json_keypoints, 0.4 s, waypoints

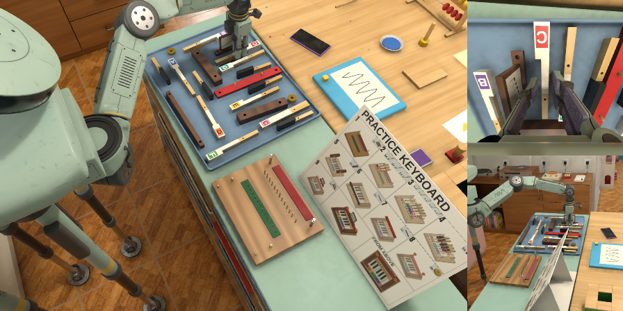R 775 351 37, 0 0 -100, 5 -100 0, 25. Base. Camera 293 -545 1012, 23 45 -86, 89 -46 0
{"arm": {"points": [775.7, 351.3, 157.0, 774.0, 373.7, 37.0, 776.2, 328.5, 37.0]}, "base": [0.0, 0.0, 0.000]}

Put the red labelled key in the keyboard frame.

{"arm": {"points": [775.8, 351.5, 157.1, 774.8, 361.6, 37.1, 775.7, 341.3, 37.1]}, "base": [0.2, 0.0, 0.000]}
